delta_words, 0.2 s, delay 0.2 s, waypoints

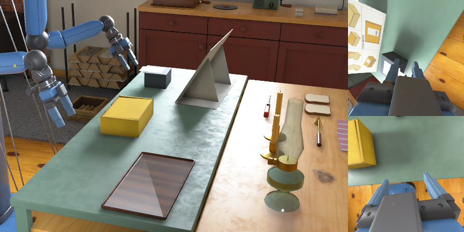R -366 701 1574, 42 91 -7, -17 0 -99, 94. L -181 694 2186, 53 85 -9, -84 53 9, 36. Base. Camera 819, 1 40 92, 100 -3 0

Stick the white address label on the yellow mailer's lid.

R away 1 tipaway 0 L right 5 up 2 away 52 cw 2 tipright 5 close 1 B500500500
